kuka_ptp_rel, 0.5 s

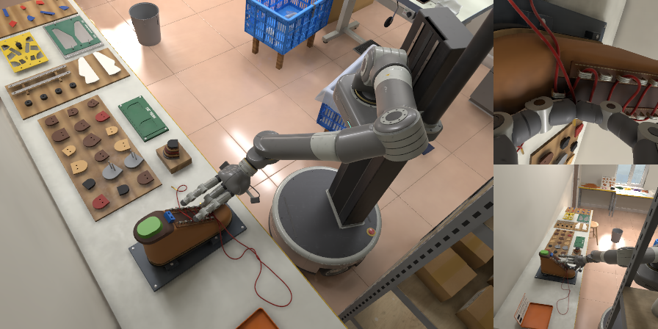R joints -70 70 -56 123 -1 -64 70, 667 237 108, 76 33 -56, 43 39 81, 0, tips 0 -11 158, 30 106 170, 0 8 161, -30 106 170. Torso joints 865. Base. Camera 701 771 1128, -16 -55 -82, -98 21 5

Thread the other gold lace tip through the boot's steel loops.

PTP_REL {A1 -0.05, A2 0.01, A3 -0.01, A4 0.00, A5 0.01, A6 0.05, A7 -0.01}
GRIP(9.5)
SET_thumb({thumb_x 0.0, thumb_y -8.8, thumb_z 1.6})
SET_index({index_x 0.0, index_y 15.7, index_z -11.1})
SET_middle({middle_x 0.0, middle_y 9.8, middle_z 1.7})
SET_ring({ring_x 0.0, ring_y 15.1, ring_z -10.8})
